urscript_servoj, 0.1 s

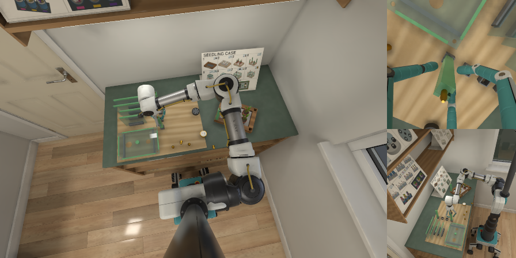R joints 104 5 -105 100 100 -75 91, 500 138 116, 0 0 -100, 100 1 0, 33, tips 0 -34 199, 15 9 199, -15 9 199. Torso joints 371. Base. Camera 56 -12 1030, 35 -6 -93, -17 -99 0
servoj([1.8163, 0.0959, -1.8262, 1.7452, 1.7461, -1.3101, 1.5879])
rq_move(206)
set_thumb([0.000, -0.034, 0.199])
set_index([0.015, 0.009, 0.199])
set_middle([-0.015, 0.009, 0.199])
set_torso([0.371])
set_base([0.000, 0.000, 0.0000])

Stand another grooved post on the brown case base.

servoj([1.8167, 0.0966, -1.8261, 1.7457, 1.7469, -1.3102, 1.5903])
rq_move(214)
set_thumb([0.000, -0.031, 0.200])
set_index([0.008, 0.005, 0.196])
set_middle([-0.008, 0.005, 0.196])
set_base([0.000, 0.000, 0.0005])
